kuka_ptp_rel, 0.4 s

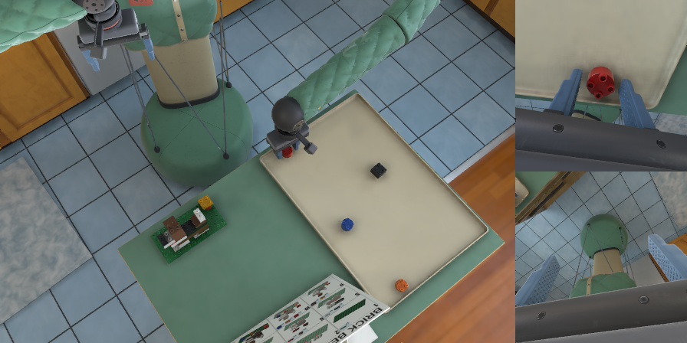R joints 115 40 -75 125 -56 103 -89, 490 -81 450, 0 0 -100, 0 -100 0, 110. L joints 100 61 -114 128 84 -75 85, 588 271 24, 0 0 -100, 31 -95 0, 47. Torso joints 661. Camera 1204 79 1335, -40 7 -91, 22 97 -3

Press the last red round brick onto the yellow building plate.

L: PTP_REL {A1 -0.09, A2 -0.01, A3 0.07, A4 -0.11, A5 0.14, A6 0.04, A7 -0.12}
L: GRIP(4.1)
